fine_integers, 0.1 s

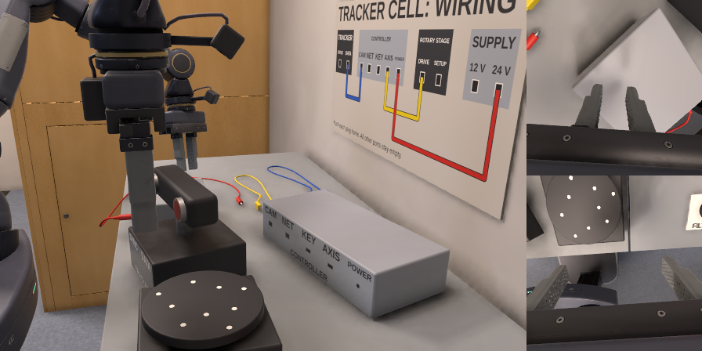R 374 -243 262, 0 0 -100, 0 -100 0, 110. L 462 328 124, 3 -25 -97, -73 -67 15, 27. Base. Camera 383 -677 415, 24 92 -30, 97 -25 0
37357,-24301,26232,-31415,28,0,11000,46188,32775,12362,26780,-11491,1921,2708,0,0,0

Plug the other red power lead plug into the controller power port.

37347,-24300,26233,-31418,29,7,11000,52620,35300,11280,24554,-16120,2398,2708,-1,-4,-5
